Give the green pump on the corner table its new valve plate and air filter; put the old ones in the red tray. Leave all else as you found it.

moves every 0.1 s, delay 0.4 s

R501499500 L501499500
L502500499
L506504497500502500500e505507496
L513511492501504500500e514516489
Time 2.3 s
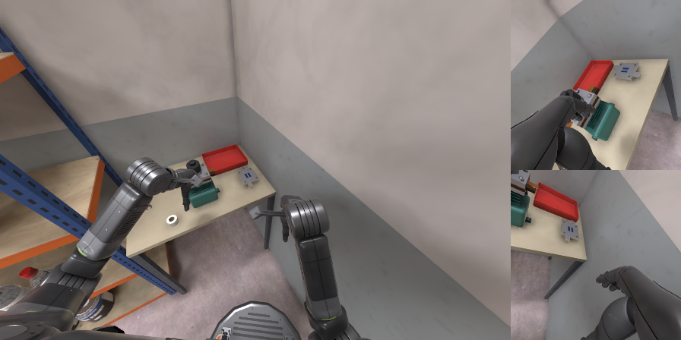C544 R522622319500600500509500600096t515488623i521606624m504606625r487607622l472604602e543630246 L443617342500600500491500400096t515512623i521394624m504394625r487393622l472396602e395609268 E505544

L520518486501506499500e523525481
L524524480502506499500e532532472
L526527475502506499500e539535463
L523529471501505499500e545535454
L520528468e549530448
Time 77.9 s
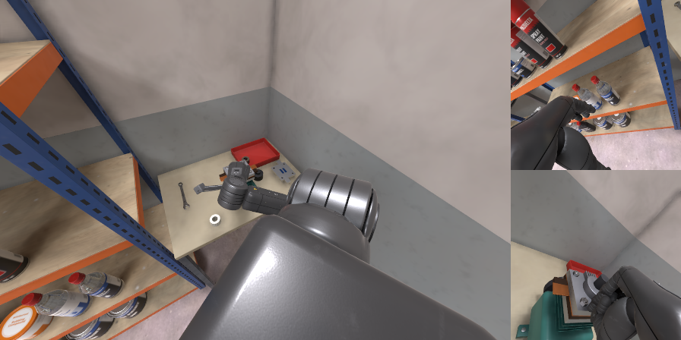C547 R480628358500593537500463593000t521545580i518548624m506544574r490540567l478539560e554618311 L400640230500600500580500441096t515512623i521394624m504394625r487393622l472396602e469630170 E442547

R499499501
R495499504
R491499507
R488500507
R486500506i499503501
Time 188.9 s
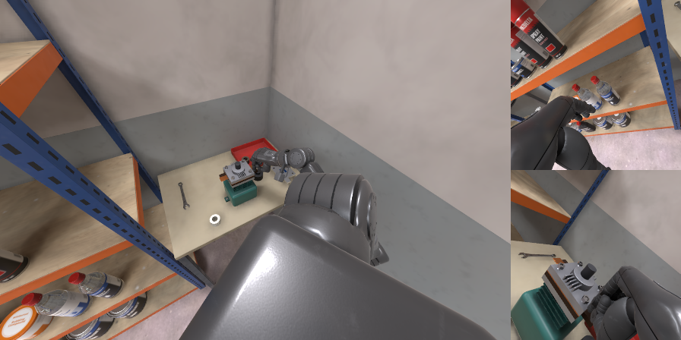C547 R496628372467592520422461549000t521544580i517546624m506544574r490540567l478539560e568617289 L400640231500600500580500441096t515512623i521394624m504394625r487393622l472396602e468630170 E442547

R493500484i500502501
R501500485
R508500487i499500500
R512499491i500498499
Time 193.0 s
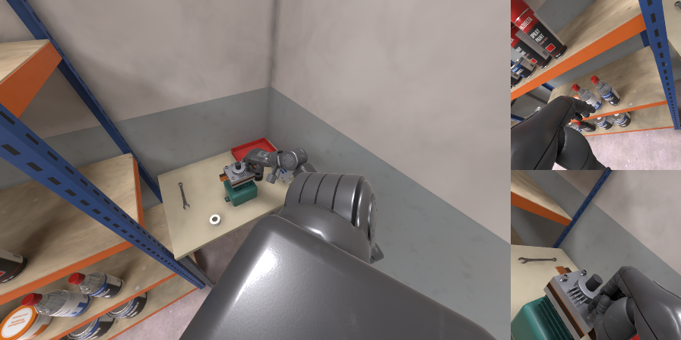C547 R492628367467592521422461549000t521544580i517548624m506544574r490540567l478539560e568618287 L400640230500600500580500441096t515512623i521394624m504394625r487393622l472396602e469630170 E442547

R510499516
R502499521i500501500
R493499518
R487499509i500501500
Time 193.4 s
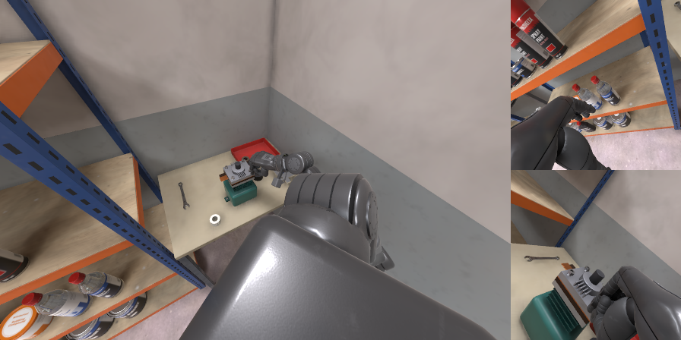C547 R497628367467592521422461549000t521544580i518546624m506544574r490540567l478539560e570616283 L400640231500600500580500441096t515512623i521394624m504394625r487393622l472396602e468630171 E442547

R485499501
R485499495
R486499492i500501500
R489499487
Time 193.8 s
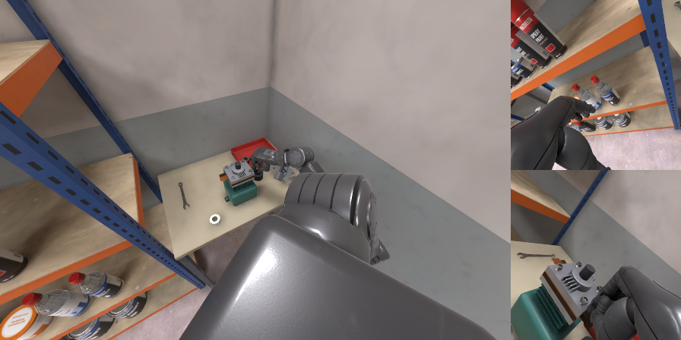C547 R496628372467592521422461549000t521544580i518545624m506544574r490540567l478539560e569616289 L400640231500600500580500441096t515512623i521394624m504394625r487393622l472396602e468630170 E442547

R493500484i500501500
R501500484i499500500
R508500487
R513500490i499502500
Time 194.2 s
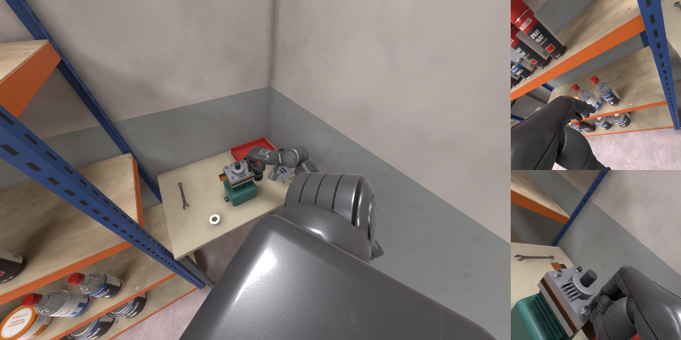C547 R491627369467592521422461549000t521544580i517549625m506544574r490540567l478539560e567618289 L400640230500600500580500441096t515512623i521394624m504394625r487393622l472396602e468630170 E442547

R515500494i499501500
R514500505i500501500
R510499516
R502499521
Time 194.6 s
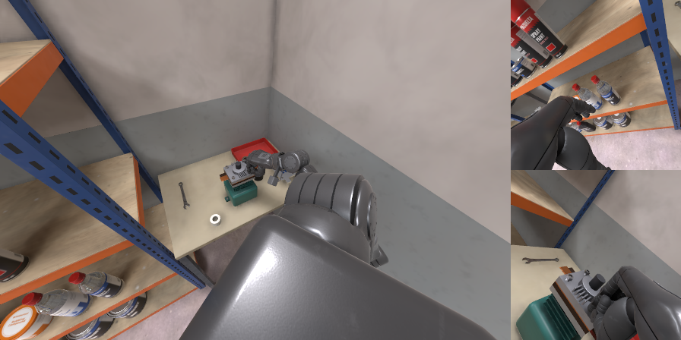C547 R495628365467592521422461549000t521544580i517547624m506544574r490540567l478539560e569617285 L400640231500600500580500441096t515512623i521394624m504394625r487393622l472396602e469630171 E442547

R492499517i500502501
R487499508
R486499501
R486499495
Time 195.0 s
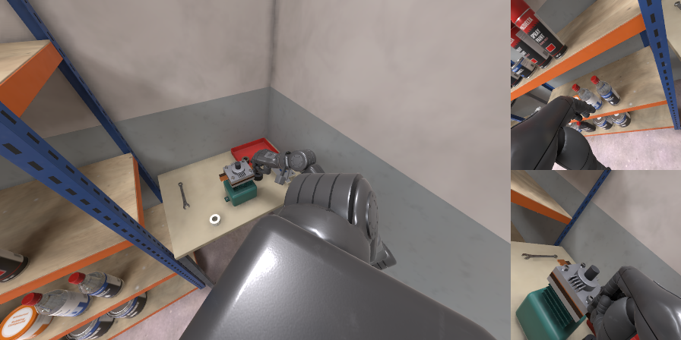C547 R498628370467592521422461549000t521544580i518546624m506544574r490540567l478539560e571615287 L400640231500600500580500441096t515512623i521394624m504394625r487393622l472396602e468630171 E442547

R486499492
R489500488
R495499487i500497499
R502499487e501502486
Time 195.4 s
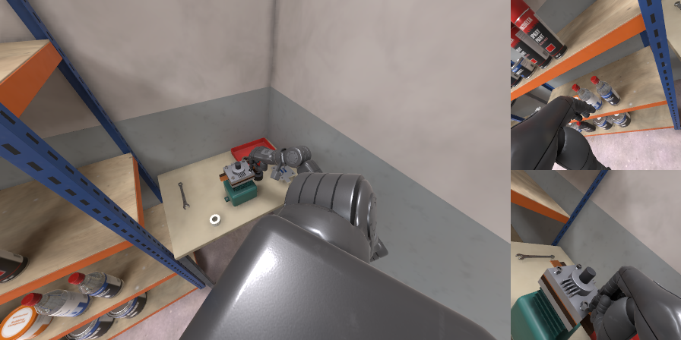C547 R493628371467592521422461549000t521545580i517550625m506544574r490540567l478539560e569616290 L400640230500600500580500441096t515512623i521394624m504394625r487393622l472396602e468630170 E442547

R507499490i500497499
R511500491
R514500494
R514500504
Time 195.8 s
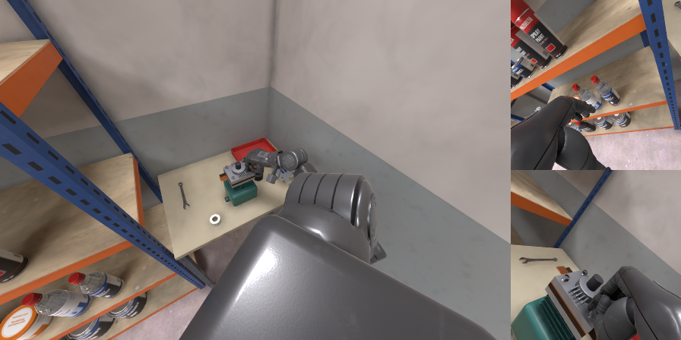C547 R492627367467592521422461549000t521545580i517549625m506544574r490540567l478539560e568617287 L400640230500600500580500441096t515512623i521394624m504394625r487393622l472396602e469630171 E442547

R511499516i500501500
R502499521
R492499518
R486499509
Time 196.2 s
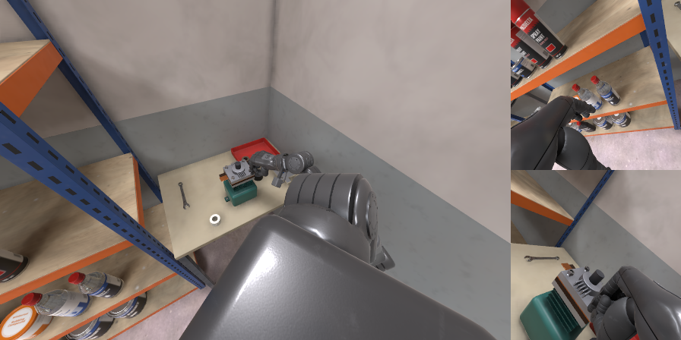C547 R497627366467592521422461549000t521545580i517547624m506544574r490540567l478539560e571616283 L400640231500600500580500441096t515512623i521394624m504394625r487393622l472396602e468630171 E442547

R485499501
R486499495i500502501
R487499492
R489500488i500502501
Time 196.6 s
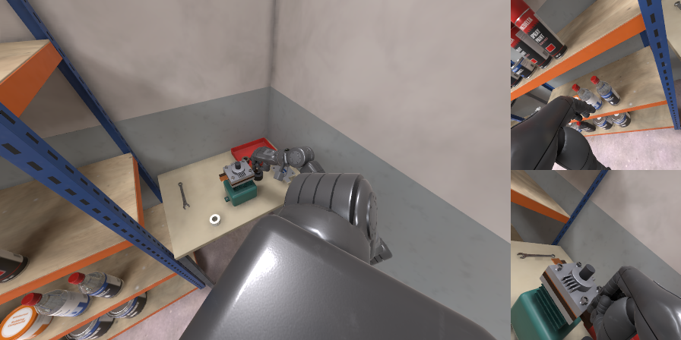C547 R496628372467592520422461549000t521544580i518546624m506544574r490540567l478539560e570616290 L400640231500600500580500441096t515512623i521394624m504394625r487393622l472396602e468630170 E442547

R495499486i500498499
R502499487i500497499
R507500489
R511500492
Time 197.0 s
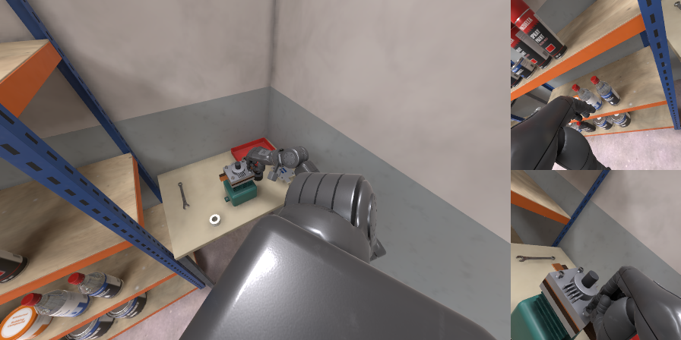C547 R492627370467592521422461549000t521545580i517550625m506544574r490540567l478539560e568617289 L400640230500600500580500441096t515512623i521394624m504394625r487393622l472396602e468630170 E442547

R513500494
R514499505
R511499515
R502499521
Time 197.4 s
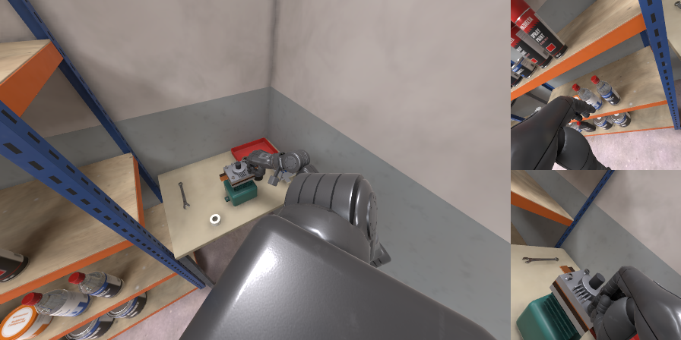C547 R494628366467592521422461549000t521544580i517547624m506544574r490540567l478539560e570616285 L400640231500600500580500441096t515512623i521394624m504394625r487393622l472396602e469630171 E442547

R493500518
R491499510
R495499503
hold
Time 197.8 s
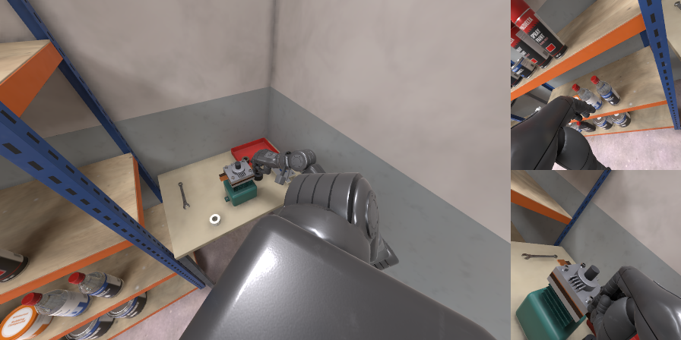C547 R498628370467592521422461549000t521544580i517547624m506544574r490540567l478539560e572615287 L400640231500600500580500441096t515512623i521394624m504394625r487393622l472396602e468630171 E442547

hold
hold
R499494500
R498489500e499500503
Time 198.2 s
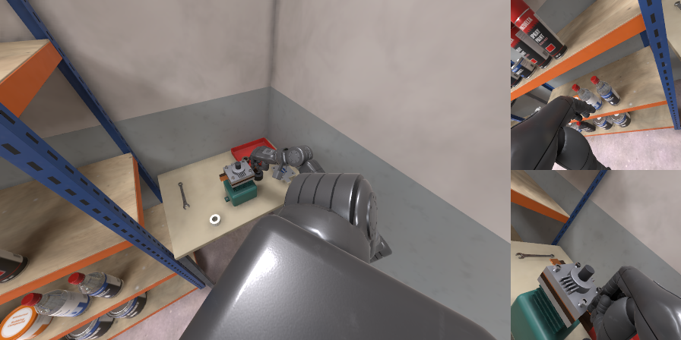C547 R496628372467592521422461549000t521544580i517547624m506544574r490540567l478539560e571615290 L400640230500600500580500441096t515512623i521394624m504394625r487393622l472396602e468630170 E442547

R498489500
hold
hold
hold
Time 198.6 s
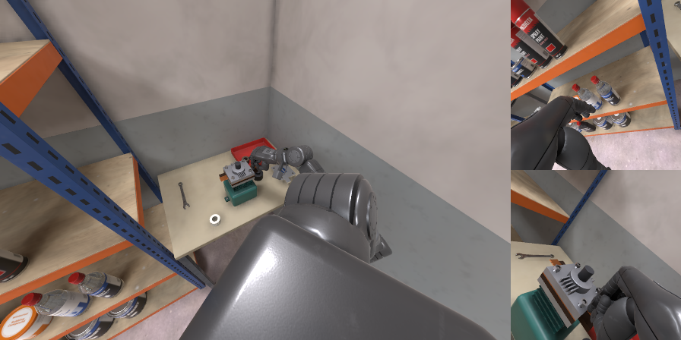C547 R496626372467592521422461549000t521544580i517547624m506544574r490540567l478539560e571615291 L400640231500600500580500441096t515512623i521394624m504394625r487393622l472396602e468630171 E442547

Rt500500502i500504501
Rt499498517i498518504
Rt497482538i498533505
Rt494454541i497551500
Rt495449526i499541497l501500500
Rt497461507i500529495
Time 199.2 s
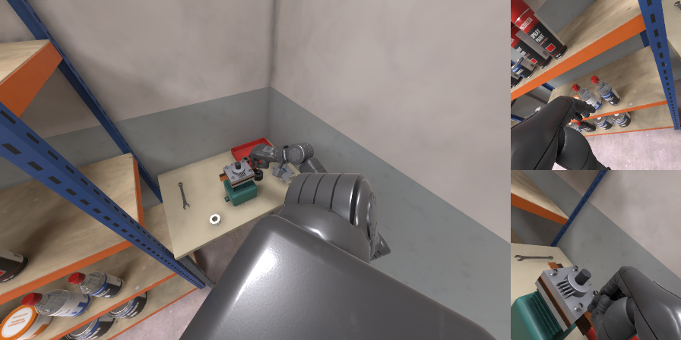C547 R496625372467592521422461549000t521544581i517548624m506544574r490540567l478539560e571615291 L400640231500600500580500441096t515512623i521394624m504394625r487393622l472396602e468630171 E442547

Rt499481498
hold
hold
hold
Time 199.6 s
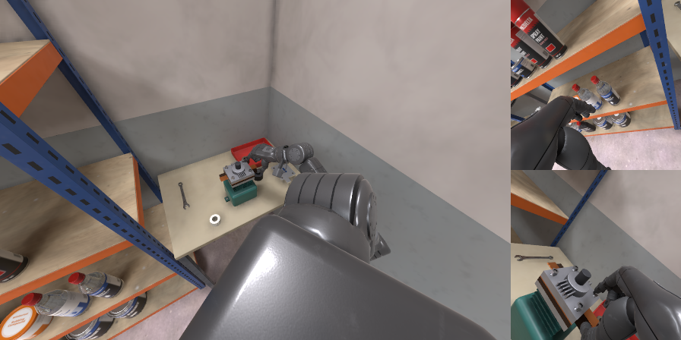C547 R496625372467592521422461549061t515495625i515598626m506544574r490540567l478539560e571615291 L400640231500600500580500441096t515512623i521394624m504394625r487393622l472396602e468630171 E442547

hold
R498499499499504499500t500509502i500497501
R497499499497508498500t500514501i500491501
R496499498495512497500t501515499i500488501
R496499498494515496500t500512494i500490500
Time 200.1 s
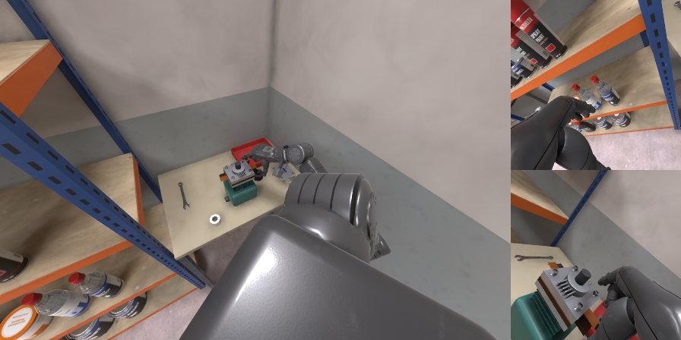C547 R496625372467592521422461549071t515488623i515604624m506544574r490540566l479539560e571615291 L400640231500600500580500441096t515512623i521394624m504394625r487393622l472396602e468630171 E442547

R496499498494517496500t500511487
R495498498493518496500t501511485i500494491
R495498498493518495500t501510488i500490484
R495498498493519495500t502512493i501490483
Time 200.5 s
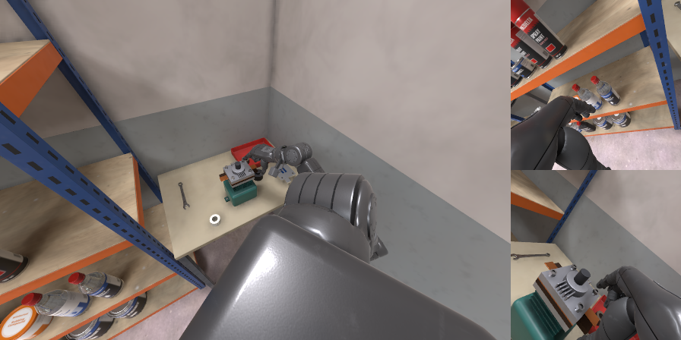C547 R496625372472594520427466559050t515503623i515592627m506544574r490540566l479539560e568617291 L400640231500600500580500441096t515512623i521394624m504394625r487393622l472396602e468630171 E442547

R496499499493519495500t501510497i501491489
R496499499493519496500t500505499i501490496
R496499499493518495500i501490499
R496499498493518495500t500499500i501495500
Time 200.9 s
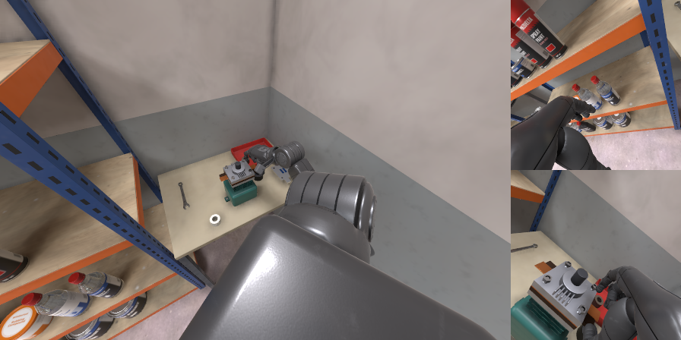C547 R495625371482597517442476578031t516517608i515581614m506544574r490540566l479539560e560621292 L400640231500600500580500441096t515512623i521394624m504394625r487393622l472396602e468630171 E442547

R496499499493518495500i500496500
R496499499493518496500t500501500i500498500
R497499500493517496500t500503500
R497500499494516496500t500501500
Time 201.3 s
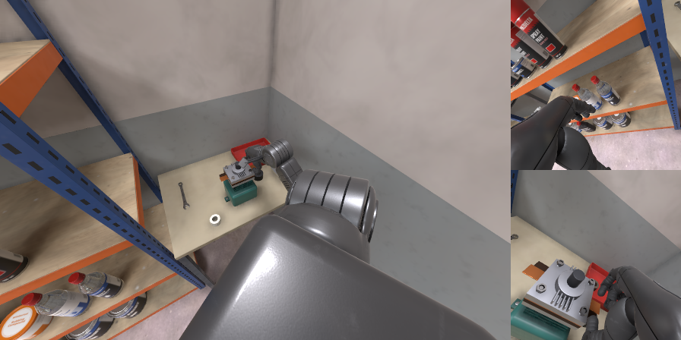C547 R494625370491599511462486592018t517524606i517569607m506544574r490540566l479539560e551624297 L400640231500600500580500441096t515512623i521394624m504394625r487393622l472396602e469630171 E442547

R497505499496511497500t500502499i500497499m500500499r500500498l500501499
R497510498498505498500t500501500i500499500m501500500r500500499l500501500
R498509498499501499500i500499500m501500500
Rt500503499i500497499m500500498r500500499l501500498
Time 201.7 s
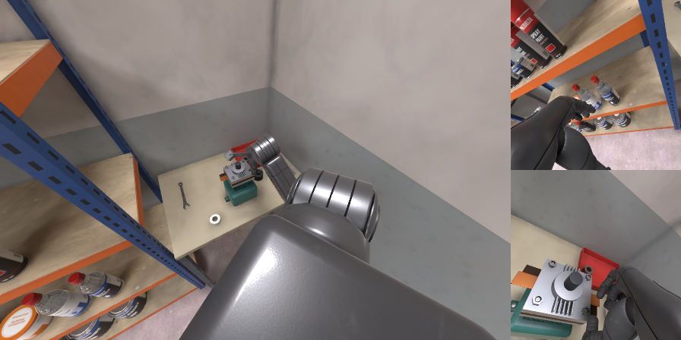C547 R494625370498600502487497599015t517525606i517567608m506544574r490540566l479539560e543625302 L400640230500600500580500441096t515512623i521394624m504394625r487393622l472396602e469630170 E442547

R499500500t501501500i500501500m499500500r500500501l501499500
hold
Rl500500501
Rm500500501
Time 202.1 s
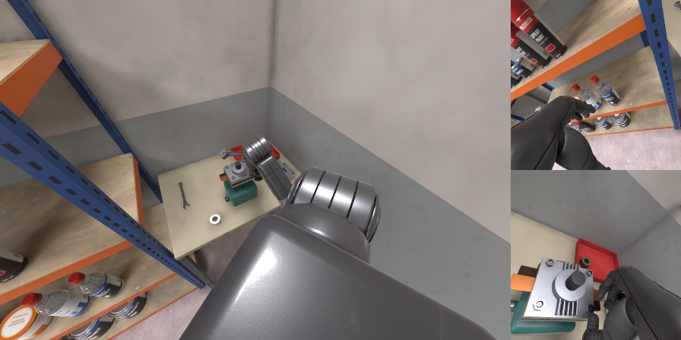C547 R494628369500600500492500600014t517526606i517566607m507544574r490540565l478540560e541626301 L400640230500600500580500441096t515512623i521394624m504394625r487393622l472396602e469630170 E442547

hold
R498502501500503500500i500499500
R498507502499507500500
R498510502499508500500
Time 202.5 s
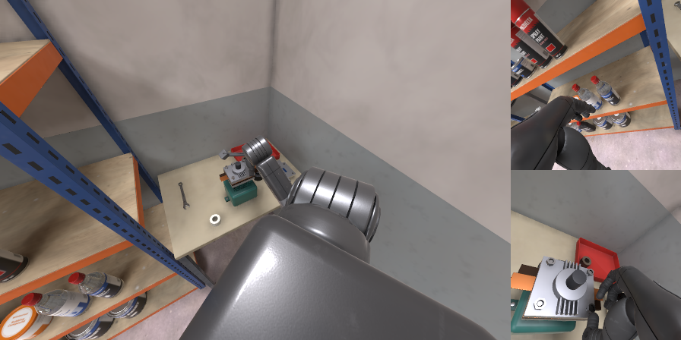C547 R494628369500600500492500600013t518528606i517567607m506543574r490540566l479539560e541626301 L400640230500600500580500441096t515512623i521394624m504394625r487393622l472396602e469630170 E442547

R499510501
R499508500
hold
hold
hold
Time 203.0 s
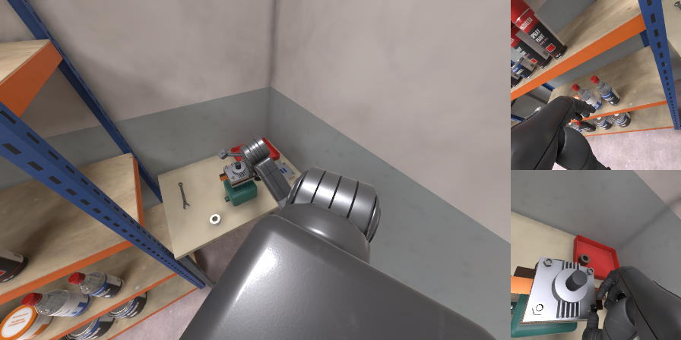C547 R493630370500600499499501600012t518527606i518566607m506543574r490540566l479539560e539627300 L400640230500600500580500441096t515512623i521394624m504394625r487393622l472396602e469630170 E442547

Rt500505500i501496500
hold
Ri500495500
Rt500502500i500496500
Rt500497500i500496500
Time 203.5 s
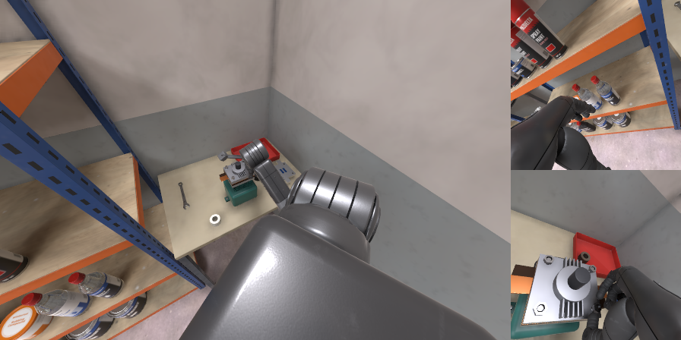C547 R493632370500600499500501600012t518528606i518566607m506543574r490540566l479539560e540627299 L400640230500600500580500441096t515512623i521394624m504394625r487393622l472396602e469630170 E442547

Ri501495500
Ri501495500
Ri500495500
Ri500495500
